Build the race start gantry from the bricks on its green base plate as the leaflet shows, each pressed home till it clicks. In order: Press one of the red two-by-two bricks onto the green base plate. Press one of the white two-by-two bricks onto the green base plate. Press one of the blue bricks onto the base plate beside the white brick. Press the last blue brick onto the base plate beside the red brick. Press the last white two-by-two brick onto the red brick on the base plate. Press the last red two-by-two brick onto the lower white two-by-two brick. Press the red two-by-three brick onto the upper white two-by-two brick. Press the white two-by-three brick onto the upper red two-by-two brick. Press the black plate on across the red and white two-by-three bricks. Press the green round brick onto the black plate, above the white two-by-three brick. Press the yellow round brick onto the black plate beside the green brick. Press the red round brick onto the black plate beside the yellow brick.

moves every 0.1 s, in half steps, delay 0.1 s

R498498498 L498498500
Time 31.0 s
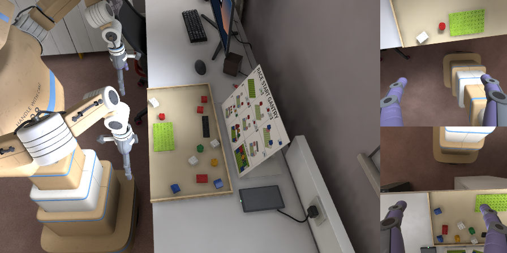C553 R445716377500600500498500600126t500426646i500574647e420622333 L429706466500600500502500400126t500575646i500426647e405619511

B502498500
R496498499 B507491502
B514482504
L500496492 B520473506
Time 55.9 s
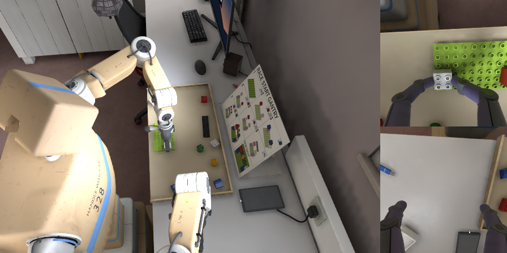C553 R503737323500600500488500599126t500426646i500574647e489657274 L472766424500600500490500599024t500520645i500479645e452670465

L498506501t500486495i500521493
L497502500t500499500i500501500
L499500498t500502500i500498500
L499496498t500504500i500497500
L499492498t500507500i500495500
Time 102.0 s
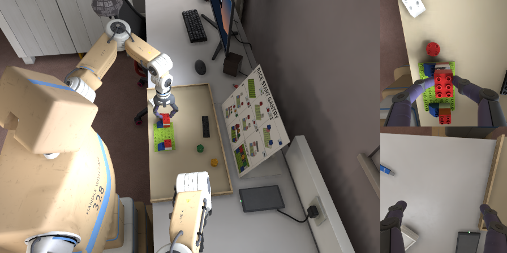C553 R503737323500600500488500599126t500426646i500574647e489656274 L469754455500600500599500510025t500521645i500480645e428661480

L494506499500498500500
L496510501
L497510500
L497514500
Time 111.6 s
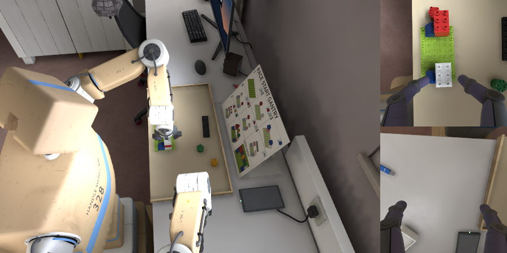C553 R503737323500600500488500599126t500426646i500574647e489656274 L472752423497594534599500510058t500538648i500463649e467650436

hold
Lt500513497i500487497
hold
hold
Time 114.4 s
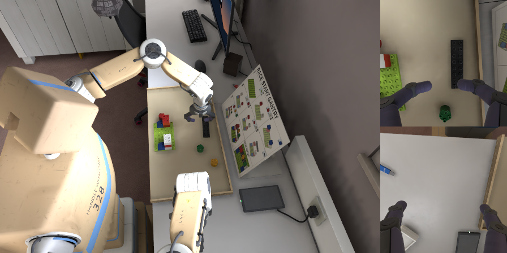C553 R503737323500600500488500599126t500426646i500574647e489656274 L508755448499598519600501504040t500530631i500474630e464659448

L529518521t500499500e517542479
L526520518496502498500
L516522511
L506518505
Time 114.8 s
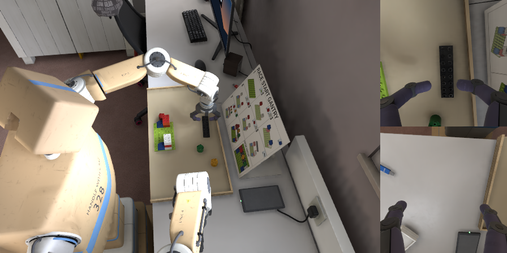C553 R503737323500600500488500599126t500426646i500574647e489656274 L515760453499599515600501503039t500528630i500473631e466667445

L500512500499500498500
hold
hold
hold
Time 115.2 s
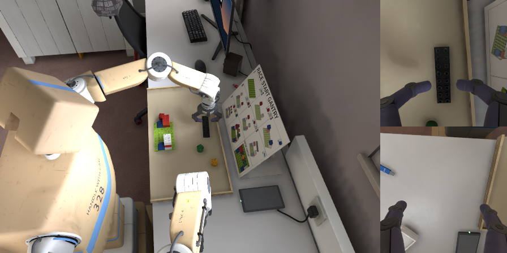C553 R503737323500600500488500599126t500426646i500574647e489656274 L517763454500599514600500503039t500528630i500473631e467670444

hold
hold
L495496496
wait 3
L495530496
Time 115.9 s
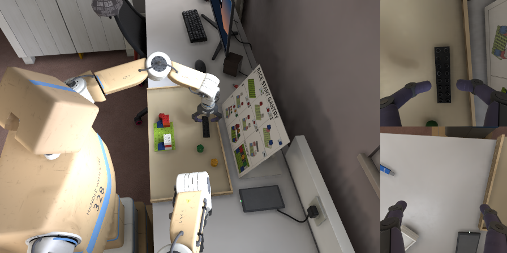C553 R503737323500600500488500599126t500426646i500574647e489656274 L516763454500599514600500503039t500528630i500473631e467669444

L493560498500502500500e508560481
L494554499
L494530499
L498508497
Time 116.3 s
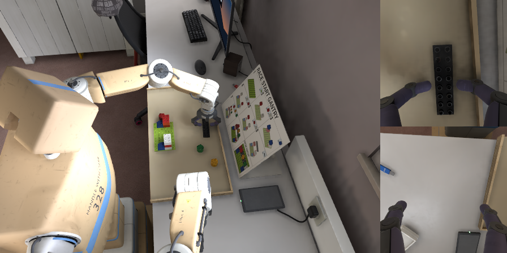C553 R503737323500600500488500599126t500426646i500574647e489656274 L516772454499599514600501502039t500528630i500473631e468677443

hold
Lt500490501i500511500
Lt500499500i500503499
Lt500497499i500507497
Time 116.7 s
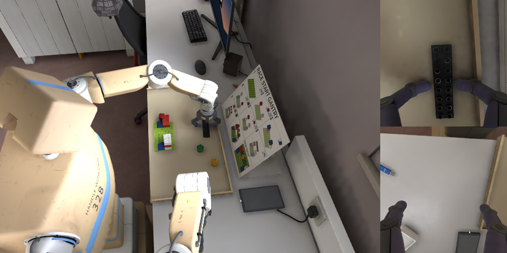C553 R503737323500600500488500599126t500426646i500574647e490656274 L516773454501599514600499502034t500525629i500474631e467678443

Lt500498498i500505498
hold
hold
Lt500498500i500503500
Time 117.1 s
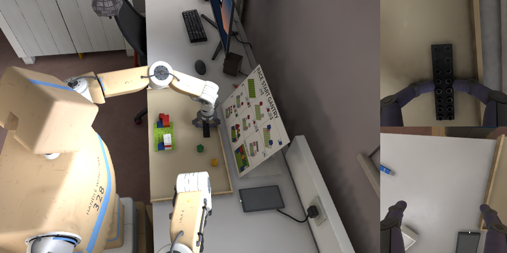C553 R503737323500600500488500599126t500426646i500574647e489656274 L516774454500599514600500502026t500522629i500479629e468678442

Lt500497500
L495494496
L495488496i500504499
L494470499
L494446499500498500500t500497499i500505499
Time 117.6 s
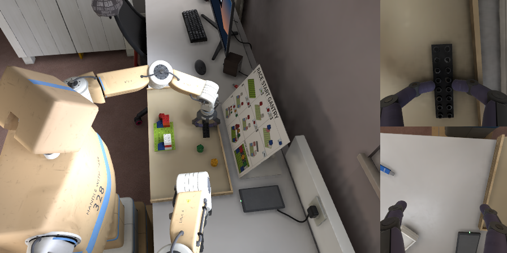C553 R503737323500600500488500599126t500426646i500574647e489656274 L516773453500599514600500502025t500521630i500479630e468678442

L482424494t500496498i500506498
L459412486497496500500t500495498i500507498
L434416480496496501500t500494498i500508497
L411428473496496501500t500494497i500509496e446436565
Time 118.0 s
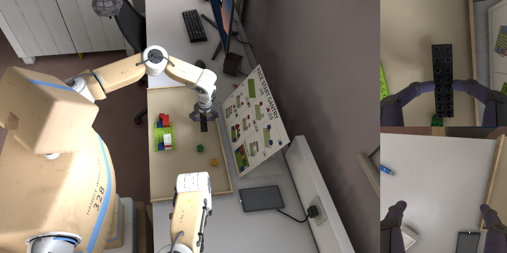C553 R503737323500600500488500599126t500426646i500574647e489656274 L511757452501599513600499504025t500521630i500479630e464668450

L396446467497496502500t500493497i500510496e443440557
L387464466495496504500i500511495e444462551
L383480464495494504500e447482546
L385494463495494504500e454488538
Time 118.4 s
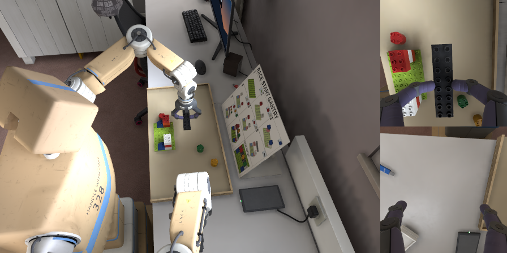C553 R503737323500600500488500599126t500426646i500574647e489656274 L490748446501599510600499506025t500521630i500479631e451656464

L399506467495496504500e465492527
L422520475495496504500e478504520
L449524484497496502500e492514509
L477518493
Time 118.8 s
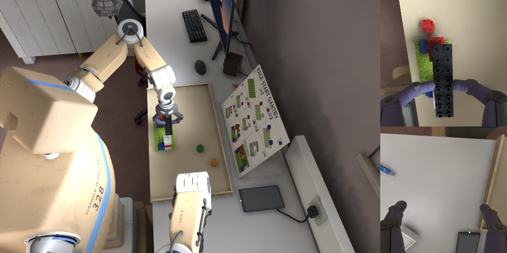C553 R503737323500600500488500599126t500426646i500574647e489656274 L472750440500600508600499509025t500521630i500479631e443655470

L495508496
L498502497498500501500
hold
hold
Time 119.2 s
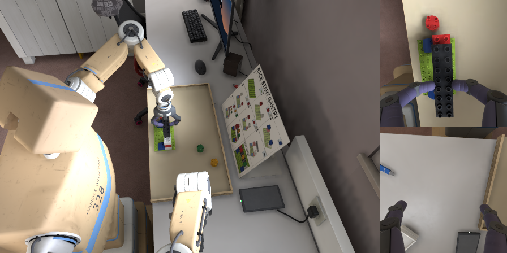C553 R503737323500600500488500599126t500426646i500574647e489656274 L471752440499600507600500510025t500521630i500479631e443657471

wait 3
L500498497
hold
hold
L499496498
hold
L499498498502500499500
L497508500506500498500
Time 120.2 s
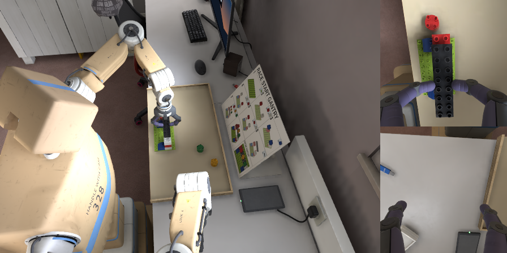C553 R503737323500600500488500599126t500426646i500574647e489656274 L471752440499600507600500510025t500521630i500479631e443657471

L496516501510500497500
L497516500509500498500
L497512500
L497508500
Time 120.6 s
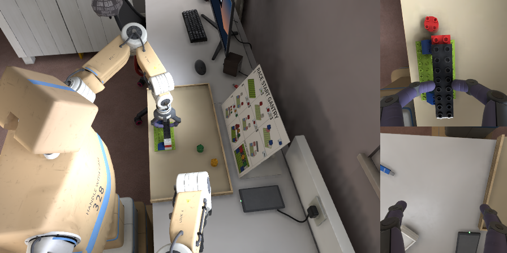C553 R503737323500600500488500599126t500426646i500574647e489656274 L471755440500599511599498510025t500521630i500479631e445658469

L497508500
hold
hold
hold
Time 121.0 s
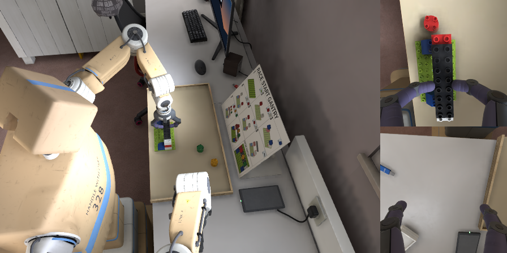C553 R503737323500600500488500599126t500426646i500574647e490656274 L471756440501599512599498510025t500521630i500479630e446659469

L497500500t500496499i500506499
L497496500t500500501i500501500
L499492498t500502500i500498500
L499490498500496500500t500505500i500496500
L499482496500480500500t500511500i500489501
L501476494497462500500t500513508i500478517
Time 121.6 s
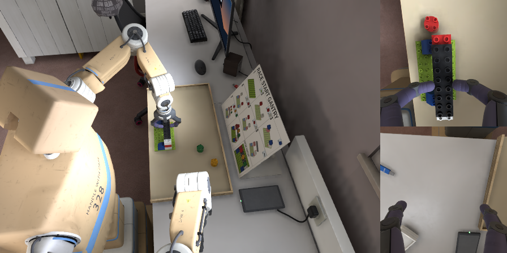C553 R503737323500600500488500599126t500426646i500574647e489656274 L471756440500599512599499510027t500522630i500478630e446658469

L501474494496446498500t500523516i500477516
L499476498496438498500t500520514e491488505
L499478498496434498500i500490504
L499480498496432498500i500495501
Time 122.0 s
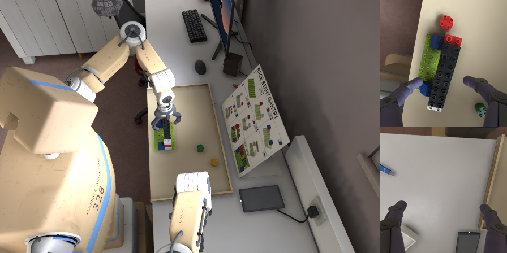C553 R503737323500600500488500599126t500426646i500574647e489656274 L471751440497600509590498544075t500546644i500454645e444656470

L499484498496432498500
L499486498496432498500t500502500
L497488500498432497500
L497492500496432495500
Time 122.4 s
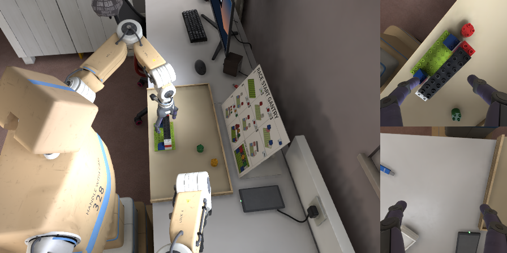C553 R503737323500600500488500599126t500426646i500574647e489656274 L471748440496600505563499577085t500551646i500449647e441656472

L497496500498432494500e489502506
L498498497499434496500
L498498497499440496500
L498500497499452496500
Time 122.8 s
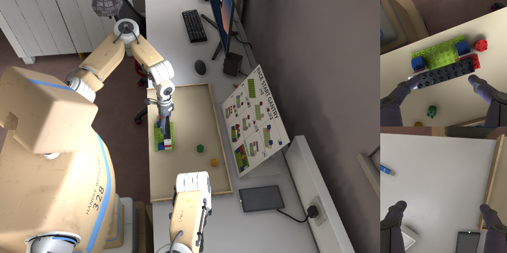C553 R503737323500600500488500599126t500426646i500574647e489656274 L471748440498600501514500599087t500552646i500449646e438657474

L499500498500472497500
L499498498
L499496498500498500500
hold
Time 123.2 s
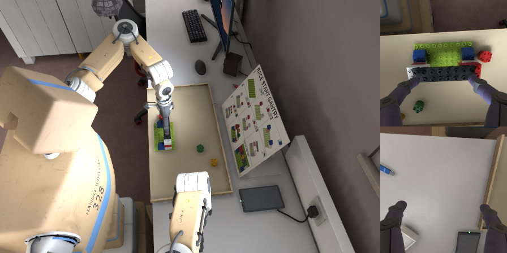C553 R503737323500600500488500599126t500426646i500574647e489656274 L471748440500600500491500600087t500552646i500449646e437658475

L496498498
L494502499
L494508499
L496510498
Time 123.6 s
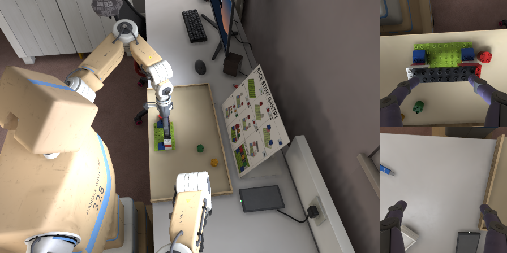C553 R503737323500600500488500599126t500426646i500574647e489656274 L471749440500600500490500600087t500552646i500449646e437658475

L497510500
L497508500
L497512500
L496516501
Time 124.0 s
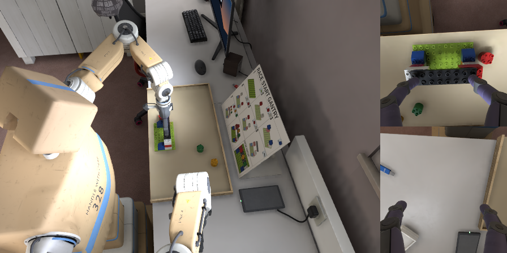C553 R503737323500600500488500599126t500426646i500574647e489656274 L471750440500600500491500600087t500552646i500449646e437659475

L496518501i500500501
L496516501
hold
Li500500502
hold
L496514501
L496508501
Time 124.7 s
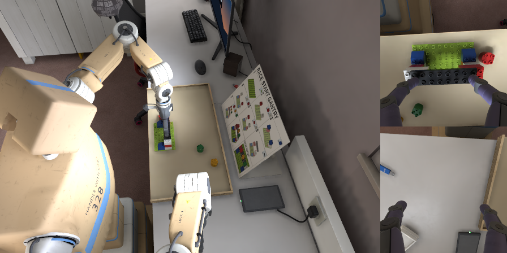C553 R503737323500600500488500599126t500426646i500574647e490656274 L471751440500600500491500600087t500552646i500449646e437660475

L497500500t500499501i500500502
L499492498
L498486497
L498480497
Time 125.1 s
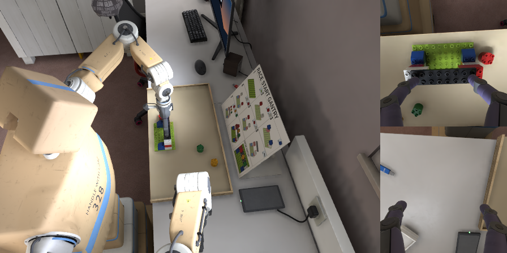C553 R503737323500600500488500599126t500426646i500574647e489656274 L471751440500600499490501600087t500552647i500448647e437660475

L501478494t500495499i500502499
L516476488500498500500t500489494i500508498
L537476479i500508498
L564492465500498500500t500492493i500511492e560486456
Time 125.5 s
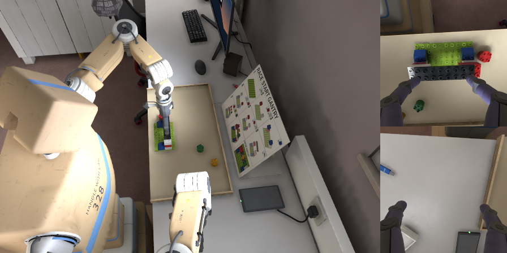C553 R503737323500600500488500599126t500426646i500574647e489656274 L472747439500600500490500599079t500546645i500451647e437658474

L584514455502498499500t500493493i500512486e579496439
L595526449502496499500t500490490i500512486e586508425
L596528448t500492495i500502501
L595532449t500492498i500510501
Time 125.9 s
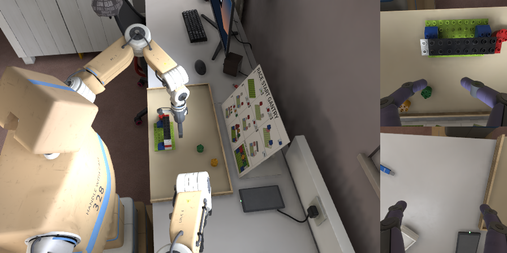C553 R503737323500600500488500599126t500426646i500574647e489656274 L486748432499600500488500599055t500537637i500465637e452657463

L590534453500498497500t500503502i500502497
L566538464500496497500t500504499i500501494
L543540477t500502496i500497494
L517526489t500498498i500500499
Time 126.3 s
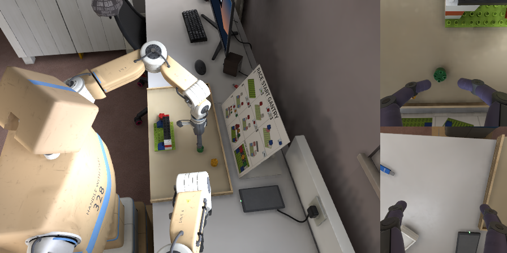C553 R503737323500600500488500599126t500426646i500574647e489656274 L506756422499600500486500599044t500532634i500471633e465662447

L505508496t500490496i500513495
Lt500499500i500505498
Lt500501499i500498500
hold
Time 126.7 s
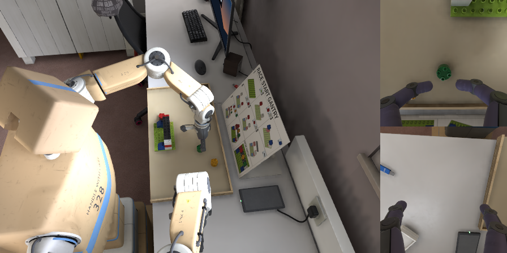C553 R503737323500600500488500599126t500426646i500574647e489656274 L509760420500600500486500599033t500527630i500477629e467665444

hold
L496534501t500499500i500499501
L496566501500498500500t500492500i500506500
L496560501t500487500i500512500
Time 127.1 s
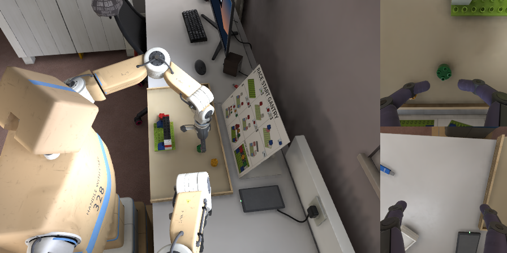C553 R503737323500600500488500599126t500426646i500574647e489656274 L509762420500600500486500599043t500530630i500471631e467667444

L497528500t500493500i500506500
L496510498t500498498i500506497
Lt500493495i500515491
Lt500486492i500523486
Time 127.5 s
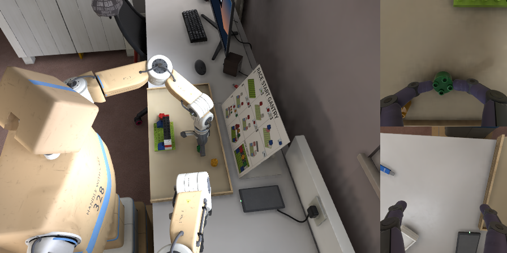C553 R503737323500600500488500599126t500426646i500574647e489656274 L509771421500600500485500599028t500522630i500477631e468673443

Li500522487
L497490500t500484492i500524487
L497480500500502500500
L496462498500508500500
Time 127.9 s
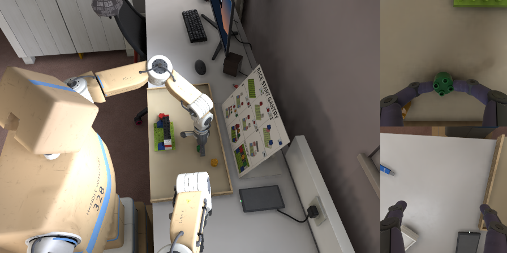C553 R503737323500600500488500599126t500426646i500574647e489656274 L509771421500600500485500599026t500521629i500479629e468672443

L490446500500516500500i500525486e498460507
L464438505500524500500
L437434511500528500500
L420440514501530502500
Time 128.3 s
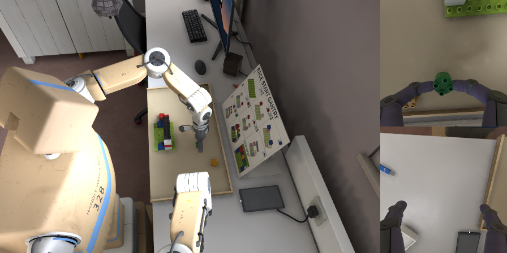C553 R503737323500600500488500599126t500426646i500574647e489656274 L506762421500600500496500600026t500521629i500479630e465665447

L414444516501532502500
L411452516500532503500
L410454517500532503500
L409460517500532503500e447472546
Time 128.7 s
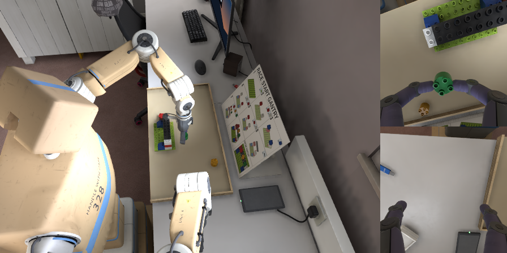C553 R503737323500600500488500599126t500426646i500574647e489656274 L492752424501600500515499599026t500521629i500479630e455657459

L414472514500530503500e454480536
L441504508500524503500
L471530502501516502500
L490532500501508502500
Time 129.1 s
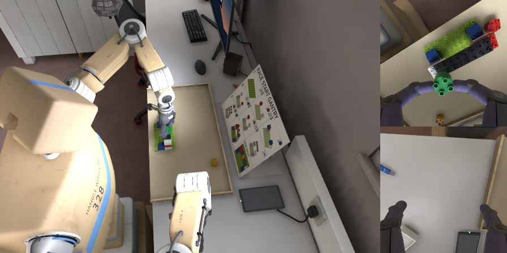C553 R503737323500600500488500599126t500426646i500574647e489656274 L473746428501600500538500593026t500521629i500479630e446653468

L496518498
hold
hold
hold
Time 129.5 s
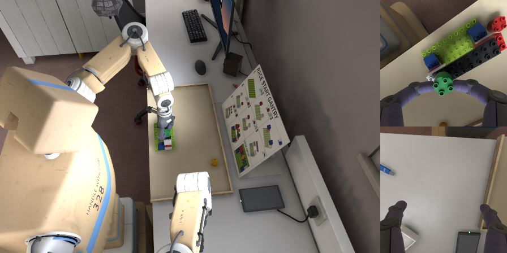C553 R503737323500600500488500599126t500426646i500574647e490656274 L472751428500600500541500591026t500521629i500479630e447656468

L499498498
hold
L499502498
L500506497500498500500
L500508497
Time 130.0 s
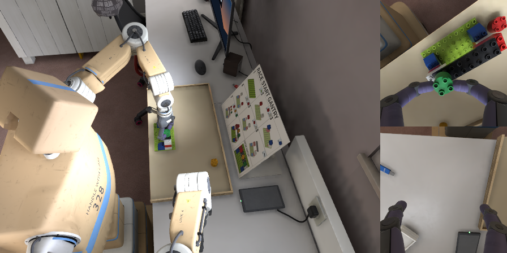C553 R503737323500600500488500599126t500426646i500574647e489656274 L472751428500600500541500591026t500521629i500479630e447657468

L499510498
L497514500
L496518501
L496516501
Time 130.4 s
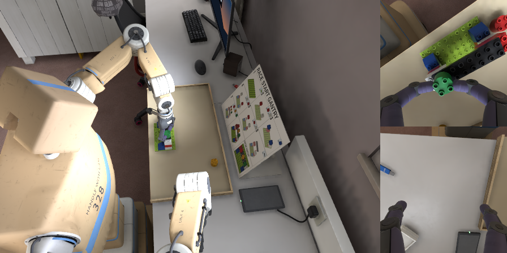C553 R503737323500600500488500599126t500426646i500574647e489656274 L472754428500600500540500592026t500521629i500478629e448658467

hold
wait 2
L497504500t500492497i500514495
L497502500t500500501i500501500
L499498498t500502500i500499500
